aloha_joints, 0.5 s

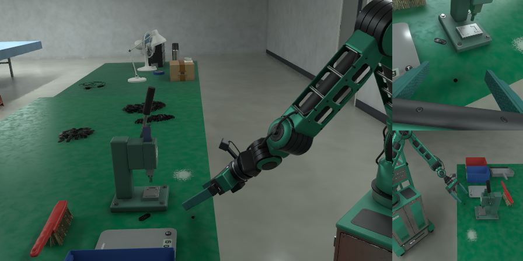R joints -90 35 -32 123 21 -7 -131, 695 414 86, 74 20 -65, 26 -96 0, 116. Camera 23 1094 629, 66 -67 -33, -72 -70 -2
[-1.573, 0.608, -0.560, 2.153, 0.362, -0.125, -2.281, 0.91]

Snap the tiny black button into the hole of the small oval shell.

[-1.535, 0.701, -0.538, 2.139, 0.347, -0.190, -2.238, 0.15]
